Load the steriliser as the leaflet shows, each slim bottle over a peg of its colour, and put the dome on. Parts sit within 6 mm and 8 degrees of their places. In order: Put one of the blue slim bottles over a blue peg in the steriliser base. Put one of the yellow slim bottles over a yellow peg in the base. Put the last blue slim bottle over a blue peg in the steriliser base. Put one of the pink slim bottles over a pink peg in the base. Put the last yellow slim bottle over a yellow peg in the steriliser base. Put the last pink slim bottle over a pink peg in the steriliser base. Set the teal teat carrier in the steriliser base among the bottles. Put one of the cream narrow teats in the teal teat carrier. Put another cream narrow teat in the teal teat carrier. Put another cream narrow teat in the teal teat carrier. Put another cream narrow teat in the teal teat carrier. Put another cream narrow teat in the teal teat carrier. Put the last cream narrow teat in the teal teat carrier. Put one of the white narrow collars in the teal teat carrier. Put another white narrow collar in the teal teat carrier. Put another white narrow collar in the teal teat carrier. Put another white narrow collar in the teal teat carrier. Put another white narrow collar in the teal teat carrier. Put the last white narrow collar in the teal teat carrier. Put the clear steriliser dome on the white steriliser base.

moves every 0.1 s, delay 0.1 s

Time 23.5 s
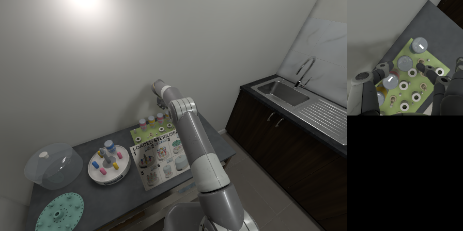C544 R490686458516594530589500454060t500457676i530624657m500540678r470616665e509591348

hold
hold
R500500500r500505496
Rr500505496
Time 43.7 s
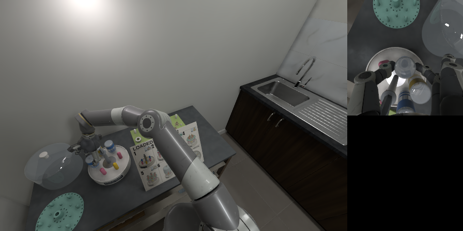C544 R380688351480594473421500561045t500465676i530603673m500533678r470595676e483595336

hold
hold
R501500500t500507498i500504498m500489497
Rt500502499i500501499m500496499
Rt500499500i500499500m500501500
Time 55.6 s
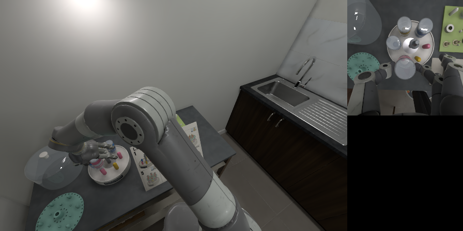C544 R397668340489597523589500545044t500465675i530594677m500532677r470594677e486549300

R498503499e498502501
hold
hold
hold
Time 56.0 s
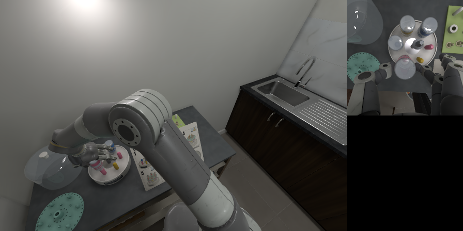C544 R396670339488597523589500546044t500465675i530594677m500532677r470594677e484550300

hold
R500510500
R500521500501500499500
R500529500
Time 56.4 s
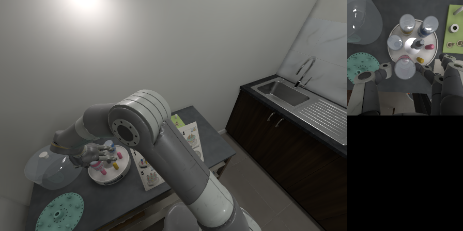C544 R396673340488597523589500546044t500465675i530594677m500532677r470594677e483551301

R500531500
R501526501
R500517500
R500510500
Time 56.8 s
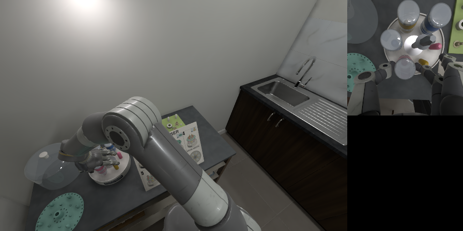C544 R396685340489597524589499546044t500465675i530594677m500532677r470594677e478556302

R501506500
hold
R501501500
R500500500
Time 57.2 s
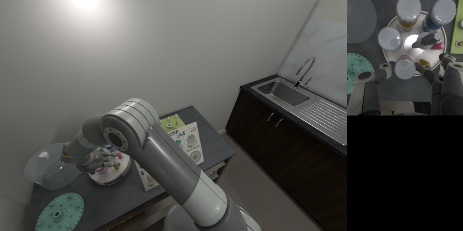C544 R396688340489596524589499546044t500465675i530594677m500532677r470594677e477558302

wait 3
Rt500505499m500493498
Rt500499500m500499500
Rt500498500m500501500
Rt500497500m500502500
Rt500497500m500503500
Rt500495500i500509496m500506500r500509496
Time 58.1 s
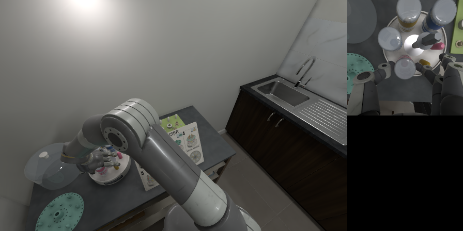C544 R396688340489596524589499546049t500462675i530594677m500535678r470594677e477558302

Ri500517491r500517491
Ri500518489r500517490
Ri500514490r500516489
Ri500513491r500514489
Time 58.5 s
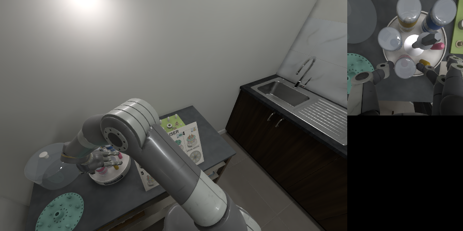C544 R396688340489596524589499546058t500458675i530610668m500540678r470610668e477558302

R500496500i500512491r500512491
R500489500i500509493r500508494
R500478502r500504497
R500467505500501500500r500501499
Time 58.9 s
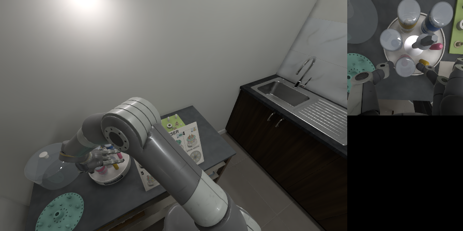C544 R396684340489596524589499546059t500458675i530624658m500540678r470624658e478557302

R500460513500503500500e515488502
R500458522499505500500i500502498
R501466535499507500500r500502498
R503479545500509500500
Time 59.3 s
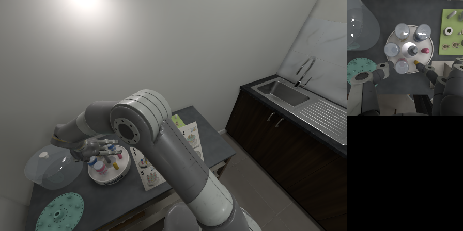C544 R396667348490596524591500541059t500458675i530623659m500540678r470622659e484552302

R507494550500510500500i500503497
R511505551500511500500
R516509550500511500500
R521511548500510500500
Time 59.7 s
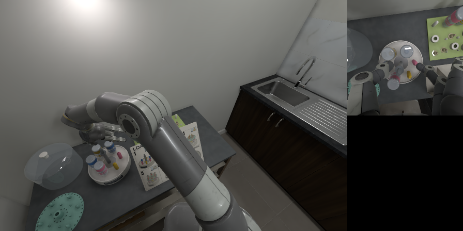C544 R400665369494597525597499526059t500458675i530622659m500540678r470622659e484556309

R525511546501510501500
R529511544501511501500e508510519
R531511542501511500500e509511520
R533512541501510500500
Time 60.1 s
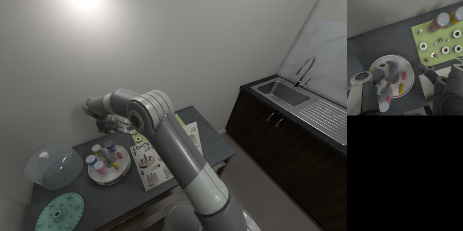C544 R412670390498597526600500509059t500458675i530622659m500540678r470622659e485562317

R534511539500510500500
R535511538500511500500
R536511538501511500500
R536511537501510500500
